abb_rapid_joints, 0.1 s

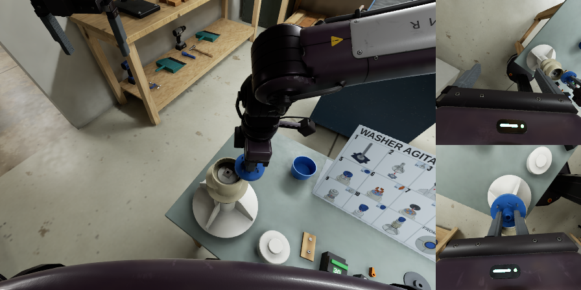R joints 124 24 -114 119 -67 22 -86, 386 -63 1039, 0 -1 -100, -100 0 0, 23. L joints 150 24 -145 79 -84 54 121, 522 277 1243, 0 0 -100, 0 -100 0, 110. Torso joints 764. Base. Camera 129 4 1465, 58 3 -81, 5 -100 0
T_ROB_R: MoveAbsJ [124.1,23.6,-114.1,119.4,-66.9,22.2,-86.2], vmax, fine, tool0;
T_ROB_R: g_MoveTo 22.9;
T_ROB_L: MoveAbsJ [150.0,24.3,-145.3,79.3,-84.1,54.5,120.5], vmax, fine, tool0;
T_ROB_L: g_MoveTo 110.0;
Set_torso [764.0];
Set_base [0.0,0.0,0.0];

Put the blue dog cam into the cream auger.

T_ROB_R: MoveAbsJ [122.0,17.9,-112.6,115.8,-66.4,21.9,-84.1], vmax, fine, tool0;
T_ROB_R: g_MoveTo 0.0;
